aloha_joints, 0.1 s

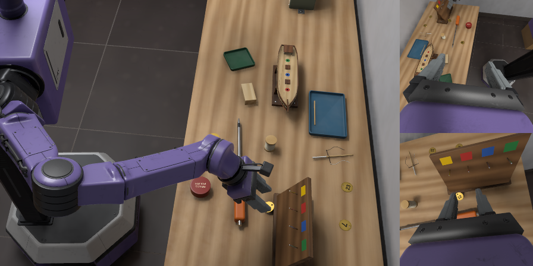R joints 116 59 53 93 -91 -54 -117, 655 -375 115, 60 -7 -80, -12 -99 0, 43. L joints 155 57 33 98 10 -80 119, 492 201 329, 5 -78 -63, -99 6 -16, 94. Torso joints 671. Base. Camera 485 -959 1170, 1 60 -80, 100 -1 1
[2.699, 0.988, 0.577, 1.716, 0.181, -1.392, 2.076, 1.00, 2.016, 1.034, 0.919, 1.616, -1.592, -0.947, -2.035, 0.46, 0.671, 0.000, 0.000, 0.000]

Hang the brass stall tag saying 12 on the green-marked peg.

[2.699, 0.988, 0.577, 1.715, 0.182, -1.393, 2.076, 1.00, 2.013, 0.930, 0.927, 1.533, -1.322, -1.097, -2.093, 0.46, 0.671, 0.000, 0.000, 0.000]
